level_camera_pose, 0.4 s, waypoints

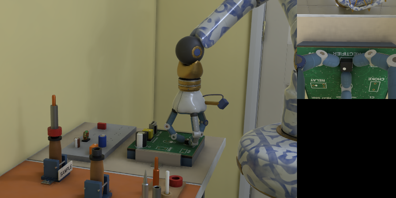R 119 422 1224, 4 100 1, -73 3 -68, 25, tips 0 -21 132, 18 10 132, -17 9 131. Base. Camera 455, 1 24 97, 100 -2 0
R530605556504600501427503432025t500500500i500500500m500500500 B500500500

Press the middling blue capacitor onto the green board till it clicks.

R530590556504600501427503432029t500499500i501501500m498502501
